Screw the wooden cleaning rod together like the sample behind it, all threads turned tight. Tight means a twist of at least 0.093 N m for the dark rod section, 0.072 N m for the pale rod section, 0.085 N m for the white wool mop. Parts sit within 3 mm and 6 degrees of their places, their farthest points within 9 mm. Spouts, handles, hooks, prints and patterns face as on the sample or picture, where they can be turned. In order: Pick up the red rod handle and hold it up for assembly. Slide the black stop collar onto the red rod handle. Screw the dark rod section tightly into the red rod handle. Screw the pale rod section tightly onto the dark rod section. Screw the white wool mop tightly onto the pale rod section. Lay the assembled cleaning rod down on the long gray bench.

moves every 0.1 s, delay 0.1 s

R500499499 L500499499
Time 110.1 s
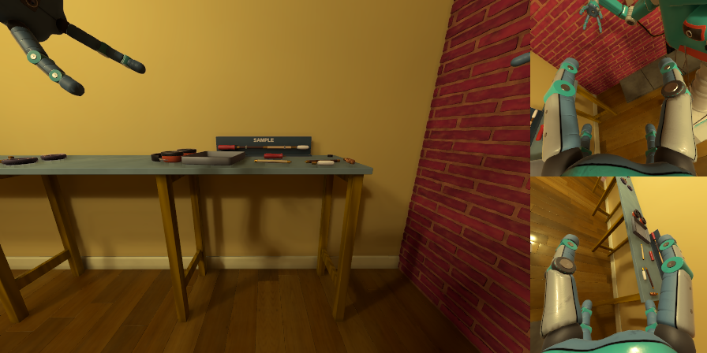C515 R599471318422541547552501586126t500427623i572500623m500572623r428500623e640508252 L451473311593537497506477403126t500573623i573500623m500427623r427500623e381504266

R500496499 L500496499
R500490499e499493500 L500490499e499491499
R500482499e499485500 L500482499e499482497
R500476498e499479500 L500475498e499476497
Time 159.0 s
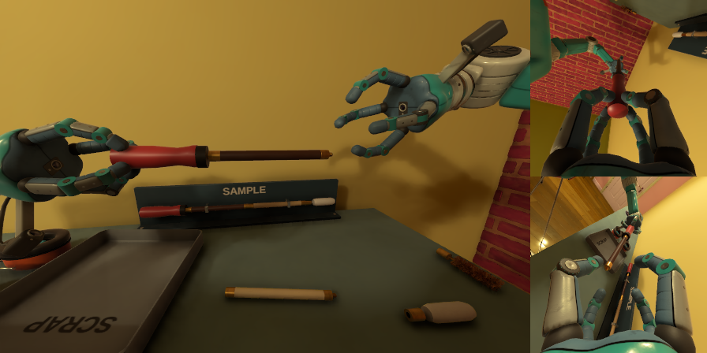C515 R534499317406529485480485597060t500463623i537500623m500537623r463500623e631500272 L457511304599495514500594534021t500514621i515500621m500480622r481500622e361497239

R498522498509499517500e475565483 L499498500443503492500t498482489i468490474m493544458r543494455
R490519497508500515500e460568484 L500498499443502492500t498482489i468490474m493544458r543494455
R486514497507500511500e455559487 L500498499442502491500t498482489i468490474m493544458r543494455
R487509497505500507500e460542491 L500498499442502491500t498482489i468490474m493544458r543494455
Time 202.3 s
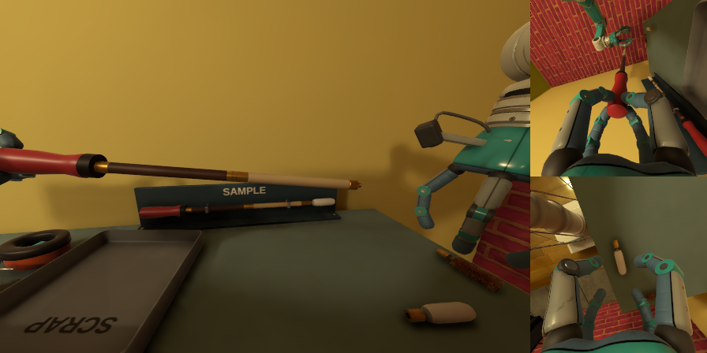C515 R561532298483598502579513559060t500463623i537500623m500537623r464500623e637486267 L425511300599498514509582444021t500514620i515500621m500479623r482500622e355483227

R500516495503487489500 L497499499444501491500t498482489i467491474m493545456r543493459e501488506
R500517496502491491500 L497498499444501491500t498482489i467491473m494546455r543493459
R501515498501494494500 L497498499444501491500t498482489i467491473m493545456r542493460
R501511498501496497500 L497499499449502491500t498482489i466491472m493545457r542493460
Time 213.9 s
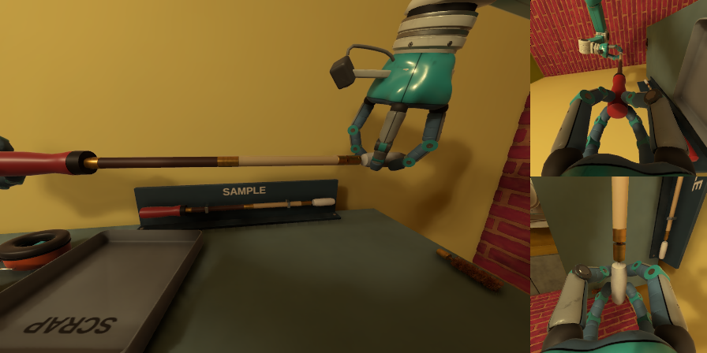C515 R541510315497595530562478575024t500482622i519500622m500519622r481500622e613477294 L422512299599498515510585449021t500514621i515500621m500480623r481500622e357471233

R499494505497498499500e497490501 L502499500557498509500t498481488i466492470m494545457r542493463
R499495504497498499500e498493501 L502499500557499509500t498481488i466492471m494545457r542493463
R499496502496499499500 L502499500557499508500t498481488i466492471m494545457r542493463
R498496501496499499500 L501499500557498508500t498481488i466492471m494545457r542493463
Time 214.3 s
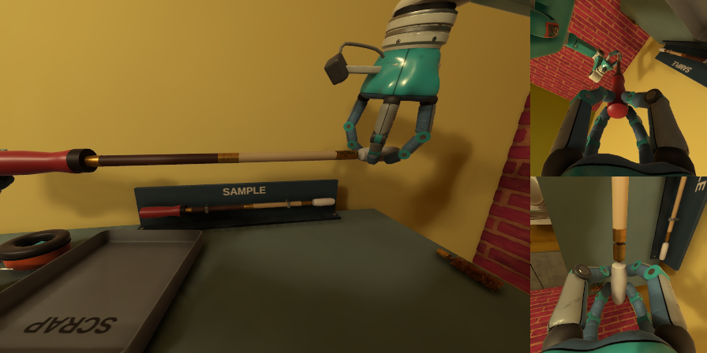C515 R541508317498597525560481578024t500482622i519500622m500519622r481500622e612473294 L422512300599497515498595530021t500514621i515500621m500480622r481500622e356474231

R499497500496499499500 L501499501557498509500t498481488i466492471m494545457r542493463
R499498499496500499500 L501498501557498509500t498481488i466492471m494545457r542493463
R499498499496500499500e498495501 L501498501557498509500t498481488i466491471m494545457r542493462e500506499
R499498499496500499500e500492500 L501498500557498509500t498481488i466491471m494545457r542493462
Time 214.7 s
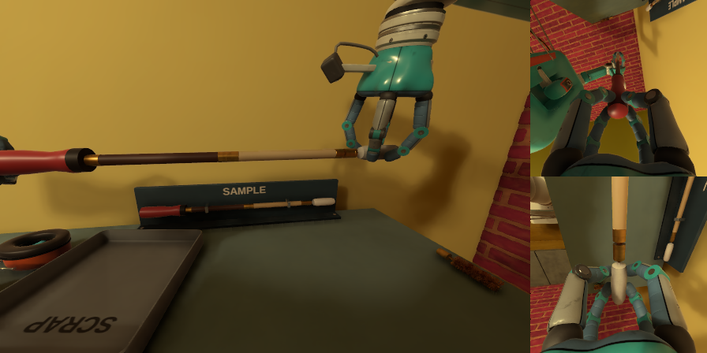C515 R540508317500598519560485579024t500482622i519500622m500519622r481500622e610472295 L422512300599496515488540591021t500514621i515500621m500480622r481500622e356479229

R500498499496500500500e498493500 L501497500557498508500t498481488i466491471m494545457r542493462
R500499499496500500500e497497501 L501497500557498508500t498481488i466491471m494545457r542493462
R499498500496500499500e497499502 L501497500558498508500t498481488i466491471m494545457r542493462
R499498500496500499500e497500502 L501498499557498508500t498481487i466491471m494545457r542493462
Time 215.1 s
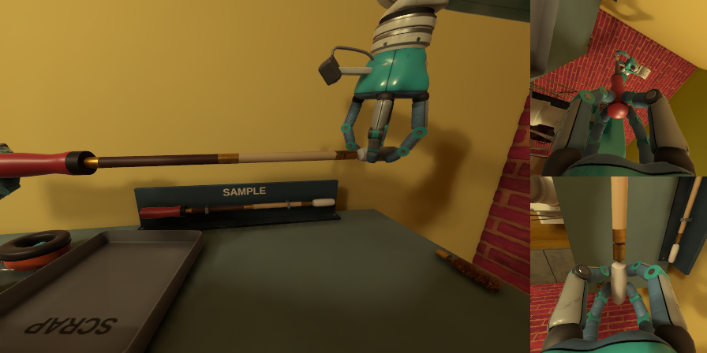C515 R540508317500599513560490579024t500482622i519500622m500519622r481500622e610470295 L422512300599496514486457589021t500514621i515500621m500480622r481500622e355482228

R499499499496500499500e497500502 L501498498557498508500t498481487i466491471m494545457r542493462
R500499499496500499500 L502497498557498508500t498481487i466491471m494545457r542493462
R500498499496500500500 L502497498557498508500t498481487i467491471m494545457r542493462
R500499499496500500500 L501498498557498508500t498481487i467491471m494545457r542493462
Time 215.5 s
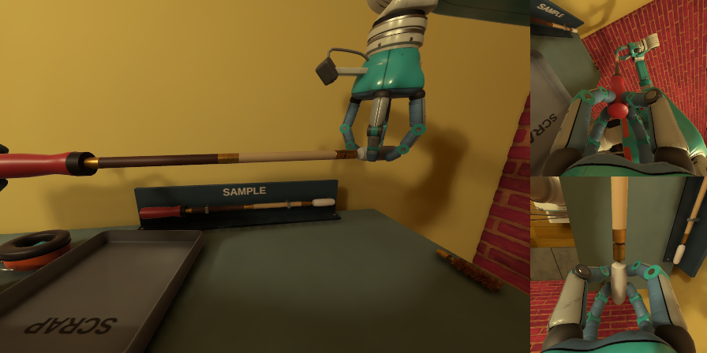C515 R540508317502600507560494580024t500482622i519500622m500519622r481500622e608470296 L422511300599497513494404526021t500514621i515500621m500480622r481500622e355486226

R499500500496500500500e497496501 L501498498557498507500t498481487i467491471m494545457r542493462
R500501500496500499500e499494500 L501498498557499507500t498481487i467491471m494545457r542493462
R500500499496500500500t500529478i459500462m501459463r541500460e498494500 L501498498556499508500t498481487i467491471m494545457r542493462
R500501499496500500500e499496500 L502499497557499508500t498481487i467491471m494545457r542493462
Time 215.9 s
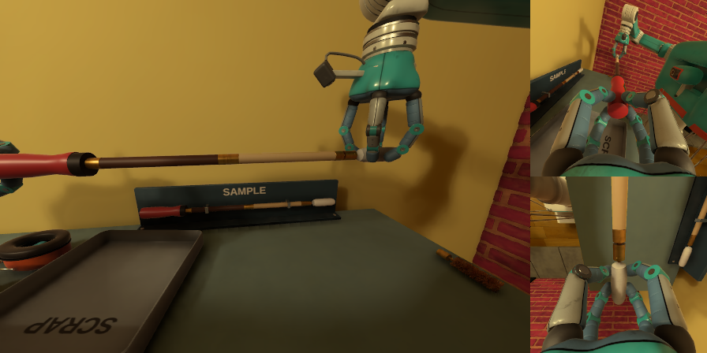C515 R540509317502600500560498580024t500482622i519500622m500519622r481500622e608469296 L422511300599498513505417445021t500514621i515500621m500480622r481500622e355492224

R500501500496500500500e498500501 L502499497557499507500t498481487i467491471m494545457r542493462e506536490
R500501500497500500500 L501500498551499506500t498481487i467491471m494545457r542493462e512552491
R499501499497500500500 L500501499543499505500t498481487i467491472m494544457r542493462e517555494
R499500499497500500500 L501499499539500505500t498481487i467491472m494544457r542493462e528563500
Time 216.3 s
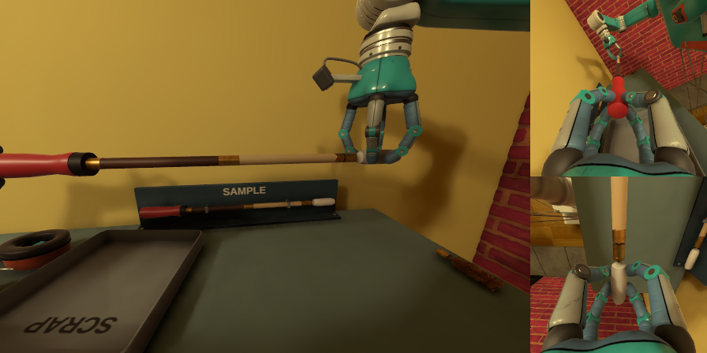C515 R540509317502600495560503580024t500482622i519500622m500519622r481500622e607468296 L422511299599498514513480403021t500514621i515500621m500480622r481500622e358506220

R500500499 L501499498534500505500t498481487i467491472m494544457r542493462e542570506
R500500500498500500500 L500500499529499504500t498481487i467491472m494544457r542493462e554569515
R501500500 L500501499523499503500t498481487i467491472m494544457r542493462e555554520
R503500500499500500500 L500501500512500501500t498481487i467491472m494544457r542493462e534529514
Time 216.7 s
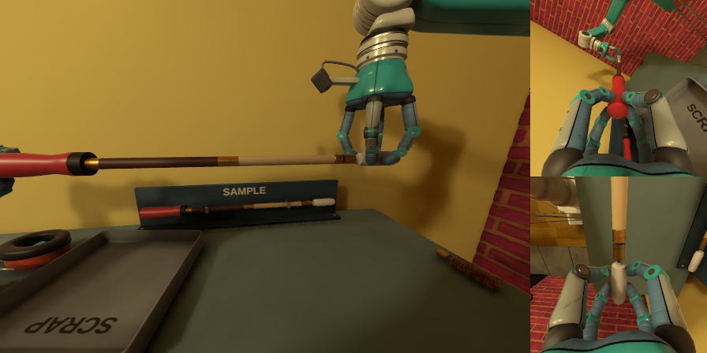C515 R540510317502600491560506580024t500482622i519500622m500519622r481500622e606469297 L422511299599498514514529405021t500514621i515500621m500480622r481500622e374533222

R504498499m501459464r541500461 Lt498481487i467491472m494544457r542493462
R504498499t500529479m501459464 Lt498481488i467491472m494544458r542493462
Rm501459463 Lt498481488i467491472m494544458r542493462
Rm501459464 Lt498481487i467491472m494544457r542493462
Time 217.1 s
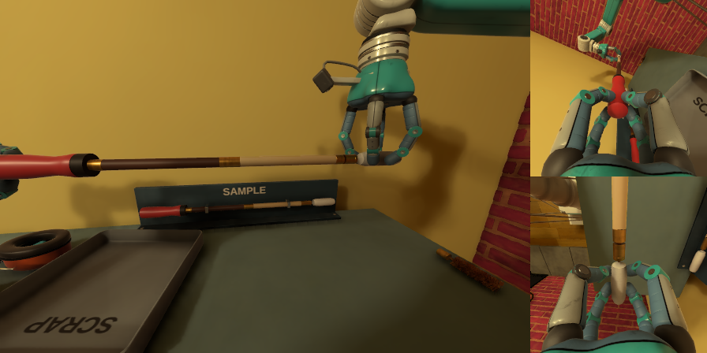C515 R541510317501600491560506580024t500482622i519500622m500519622r481500622e607469297 L423511299599498514514535407021t500514621i515500621m500480622r481500622e382540226

Rm501459464 Lt498481487i467491472m494544457r542493462
Rt500519489i470500481m501471482r530500480 Lt498481487i467491472m494544457r542493461
R502498499t500504499i494500498m500494498r506500498 Lt498481487i467491472m494544457r542493461
Rt500499500i501500500m500501500r499500500 Lt498481487i467491472m494544457r542493461
Rt500498500i502500500m500502500r498500500 Lt498481487i467491472m493544457r542493461
R502497500t500497499i502500499m500502499r498500499 Lt498481487i467491472m493544457r542493461
R503494500t500494500i505500500m500506500r493500500 Lt498481487i467491472m493544457r542493461
R505488501500497501500t500484500i515500500m500516500r483500500 L499498499497500499500t498481488i467491473m493544458r542493462
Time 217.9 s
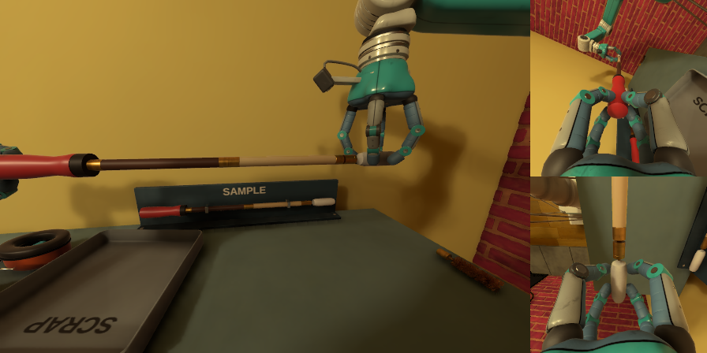C515 R541510317502600491560506580032t500477622i524500623m500523622r478500623e607469296 L423511299599498514514535407021t500514621i515500621m500480622r481500622e382540226

R509477502500491504500t500486501m500517500r482500500 L500498499491500498500t498481488i467491473m493544458r542493462
R511471502500482509500t500492500i510500500m500510500r489500500 L501498499480501496500t498481487i467491472m494545457r542493462
R512473502500470514500t500498500i504500500r497500500 L501497499464501494500t498481488i466491471m494545457r542493463
R512479502502463517500i501500500 L500498499451501492500t498481488i466491471m494545457r542493463
